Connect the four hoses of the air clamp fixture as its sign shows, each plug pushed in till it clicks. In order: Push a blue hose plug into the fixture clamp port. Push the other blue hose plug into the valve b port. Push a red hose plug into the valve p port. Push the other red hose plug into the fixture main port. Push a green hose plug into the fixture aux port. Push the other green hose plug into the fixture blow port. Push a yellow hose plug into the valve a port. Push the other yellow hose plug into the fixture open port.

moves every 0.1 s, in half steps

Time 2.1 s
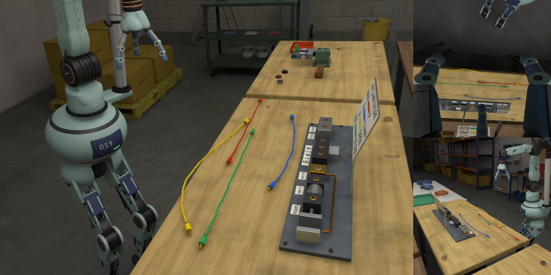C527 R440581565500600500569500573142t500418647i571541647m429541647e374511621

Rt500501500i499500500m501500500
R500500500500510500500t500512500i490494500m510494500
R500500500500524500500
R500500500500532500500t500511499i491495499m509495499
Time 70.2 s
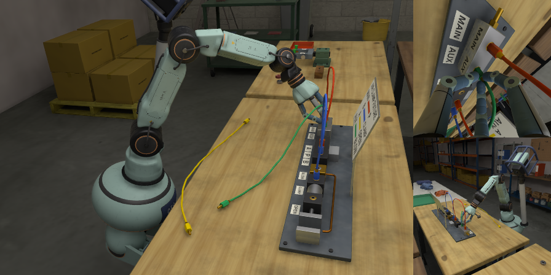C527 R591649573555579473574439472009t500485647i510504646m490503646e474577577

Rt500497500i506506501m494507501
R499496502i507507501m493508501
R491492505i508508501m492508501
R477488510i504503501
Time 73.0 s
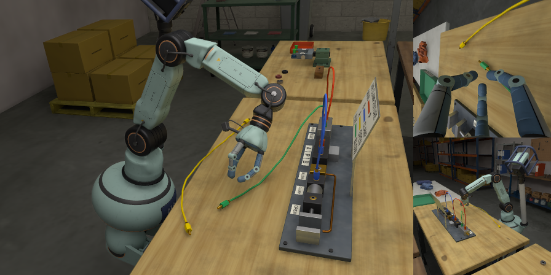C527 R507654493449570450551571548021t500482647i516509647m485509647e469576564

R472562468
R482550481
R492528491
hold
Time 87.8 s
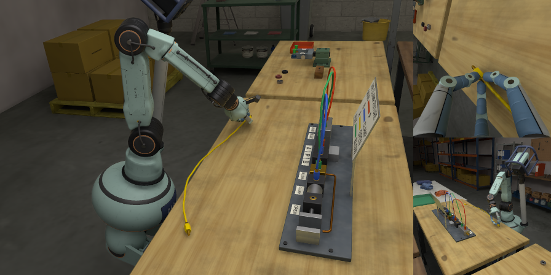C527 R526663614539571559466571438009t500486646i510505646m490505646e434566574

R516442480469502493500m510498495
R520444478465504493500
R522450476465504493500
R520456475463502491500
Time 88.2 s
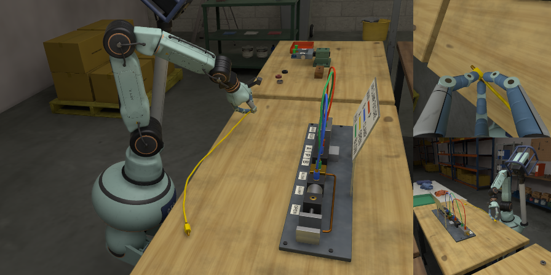C527 R531651608545581539468555422010t500484646i510505646m490504646e425567570

R521462473463500491500
R525466472461498492500
R526470467458498492500
R530470463453496491500
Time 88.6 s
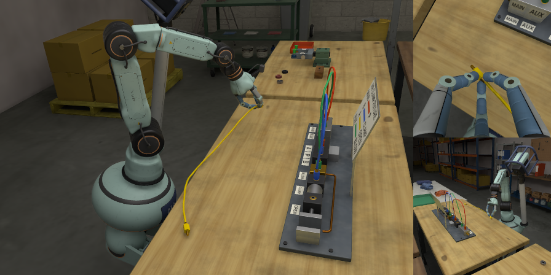C527 R536644601550586514473531409010t500484646i510505646m490504646e425567566

R532474459452492493500
R535478459451488494500
R537480458450486496500
R535484456451482497500
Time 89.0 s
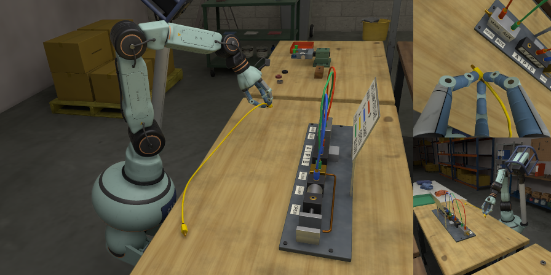C527 R544639591553584488483497402010t500484646i510505646m489504646e432567566

R535488456452478500500
R535490456453476501500
R535492456456476503500
R536494455457472506500
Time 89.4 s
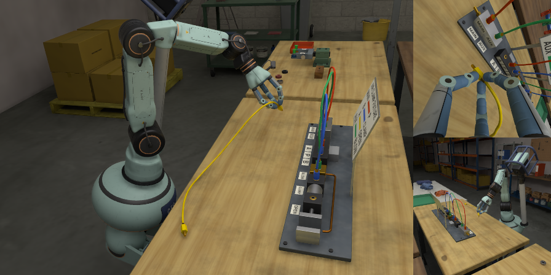C527 R552636581556577470501464407010t500484646i510505646m489504646e438567568

R537496453458470508500
R539498452461468510500
R540498453463466511500
R542502451464466513500
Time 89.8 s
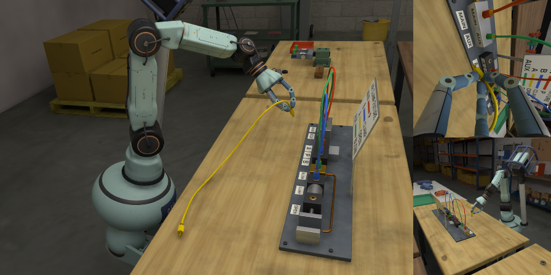C527 R561636570559572463527440425010t500484646i510505646m489504646e444567571

R546506449465466515500
R552508447468464518500
R557514445469464519500
R559522445475470516500
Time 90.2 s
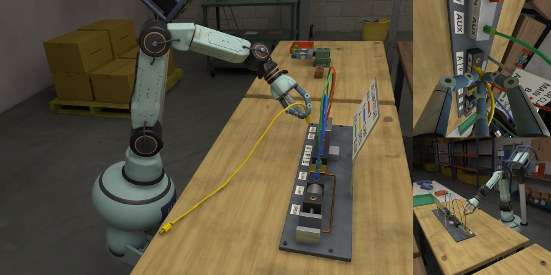C527 R573638559559571461552430451010t500484646i510505646m489504646e452569574

R562530447480476512500
R552530460488486508500
R540524473
R521514486
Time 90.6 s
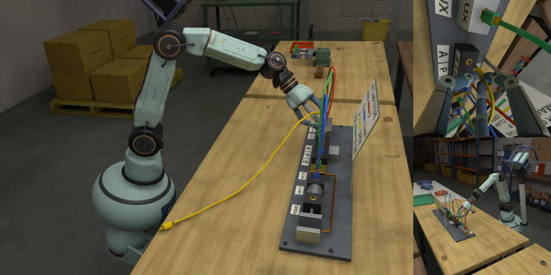C527 R584644551558571461560430461010t500484646i510505646m489504646e464572574

hold
hold
hold
hold
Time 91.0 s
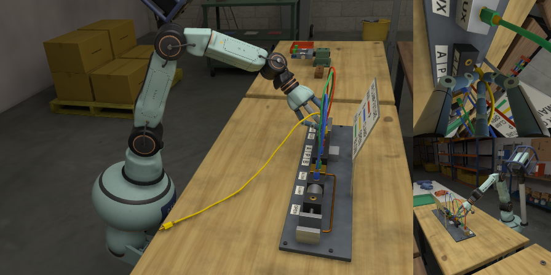C527 R584644551559571461560430461010t500484646i510505646m489504646e465573574

hold
R500502503499500507500
R500506503499500514500
R500508503498500519500
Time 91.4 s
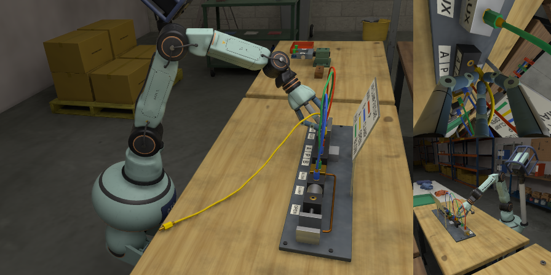C527 R584645551554575461564434462010t500484646i510505646m489504646e467573574

R499506504498500519500
R500506503
R500506500500500503500
R498506499
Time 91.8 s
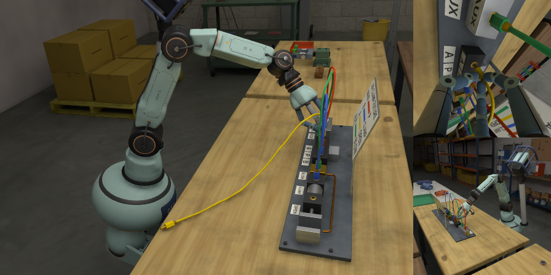C527 R583647551549578461569438462010t500484646i510505646m489504646e470575574

R500510500
R500514500
R500514500
hold
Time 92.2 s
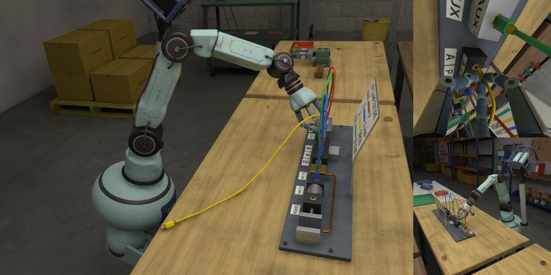C527 R583649551549578460568438462010t500484646i509507646m489505646e470575574

hold
R501506498
hold
hold
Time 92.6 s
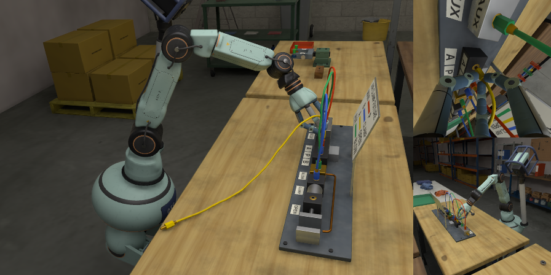C527 R583649551549578460568438462010t500484646i509507646m489505646e470575574

R500514500
R499522502
R498526503
R495530503500500503500
